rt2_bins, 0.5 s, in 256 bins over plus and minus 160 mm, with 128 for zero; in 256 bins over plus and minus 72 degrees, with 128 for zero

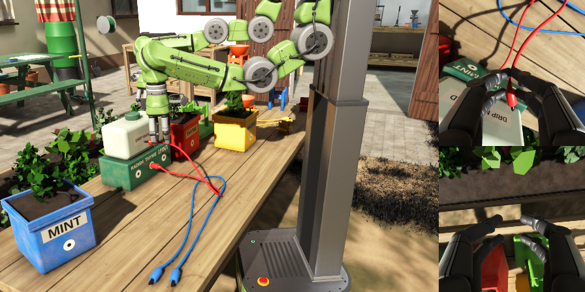R 594 -270 127, -2 1 -100, -57 -82 0, 26, tips 18 -21 147, 18 21 146, -18 21 147, -18 -22 147. L 505 195 153, -2 0 -100, 0 100 0, 0, tips 19 4 146, 18 -6 147, -18 -16 146, -18 12 145. Base. Camera 398 1189 542, -7 -92 -38, -100 7 -1

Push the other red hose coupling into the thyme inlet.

0 128 128 128 128 128 128 202 128 128 128 128 128 128 128 128 128 128 128 128 92 59 138 128 128 104 255 128 128 128 128 128 128 128 128 128 128 128 128 128 128 128
